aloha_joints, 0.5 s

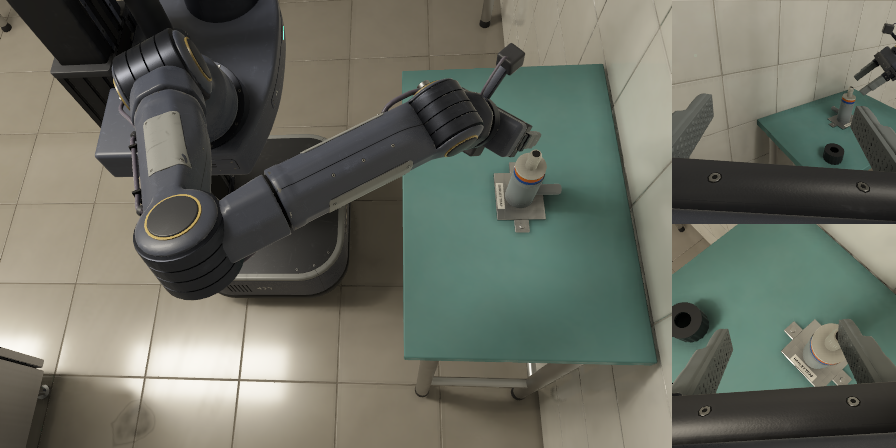R joints 64 54 80 99 120 -48 -26, 553 -241 1008, 46 46 -76, 76 -64 7, 84. L joints 48 -23 -8 143 75 79 42, 315 237 1180, 81 -58 -7, -58 -81 -3, 110. Torso joints 542. Base. Camera 399 -706 1721, -11 39 -91, 99 3 -11
[0.835, -0.397, -0.139, 2.495, 1.310, 1.377, 0.740, 1.00, 1.115, 0.943, 1.404, 1.727, 2.097, -0.834, -0.460, 0.76, 0.542, 0.000, 0.000, 0.000]

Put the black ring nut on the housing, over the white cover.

[0.835, -0.397, -0.139, 2.495, 1.310, 1.377, 0.740, 1.00, 0.827, 0.911, 1.237, 1.742, 2.020, -1.020, -0.435, 0.76, 0.542, 0.000, 0.000, 0.000]
